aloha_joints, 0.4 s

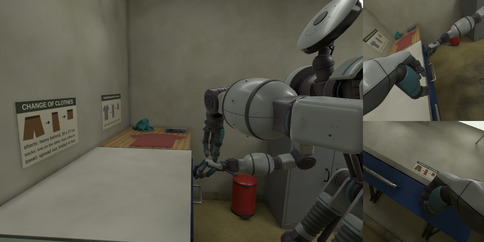R joints 0 22 5 106 127 -17 -105, 588 -298 756, 75 25 -61, 58 18 79, 0, tips 18 55 148, 33 61 154, 5 65 154. L joints 98 59 -79 126 -87 57 165, 543 103 1034, 0 1 -100, -20 98 1, 35, tips 22 -30 153, 30 -85 155, 6 -85 155. Torso joints 489. Base. Camera 626 879 1291, 6 -99 -16, -100 -6 2
[1.706, 1.037, -1.379, 2.191, -1.524, 1.003, 2.873, 0.29, 0.022, -0.030, 0.153, 0.030, -0.085, 0.155, 0.006, -0.085, 0.155, -0.003, 0.379, 0.089, 1.852, 2.223, -0.303, -1.841, 0.00, 0.018, 0.055, 0.148, 0.033, 0.061, 0.154, 0.005, 0.065, 0.154, 0.489, 0.000, 0.000, 0.000]

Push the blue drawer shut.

[1.706, 1.037, -1.379, 2.191, -1.524, 1.003, 2.873, 0.29, 0.022, -0.030, 0.153, 0.030, -0.086, 0.155, 0.006, -0.085, 0.155, 0.018, 0.386, 0.076, 1.838, 2.217, -0.296, -1.829, 0.00, 0.021, 0.067, 0.144, 0.032, 0.053, 0.150, 0.005, 0.062, 0.152, 0.489, 0.000, 0.000, 0.000]
